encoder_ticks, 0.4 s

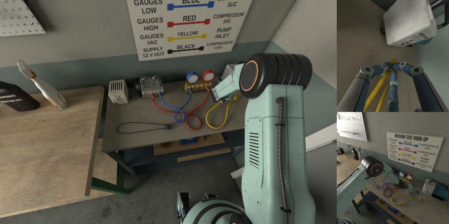R joints 1 45 96 66 -37 26, 660 -151 55, 61 -56 -56, -38 -83 41, 8, tips 0 -12 147, 8 4 145, -12 9 147. Torso joints 278. Base. Camera 45 214 667, 58 3 -82, 6 -100 0
2061,2556,3146,2796,1629,2342,8,0,-12,147,8,4,145,-12,9,147,278,0,0,2048

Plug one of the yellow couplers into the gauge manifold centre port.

2039,2484,3276,2649,1601,2469,0,0,-1,141,-1,-1,139,2,-1,138,278,0,0,2048
